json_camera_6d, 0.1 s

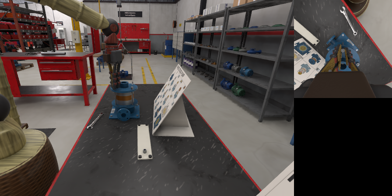R -173 -70 866, 0 93 36, -79 -22 57, 11. Camera 435, 1 -93 -36
{"arm": {"position": [-0.173, -0.070, 0.866], "rotation": [-0.616, 0.284, -0.735, -0.788, -0.225, 0.573], "gripper": 0.011}}

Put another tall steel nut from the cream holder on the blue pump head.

{"arm": {"position": [-0.171, -0.070, 0.866], "rotation": [-0.643, 0.283, -0.711, -0.766, -0.234, 0.599], "gripper": 0.026}}
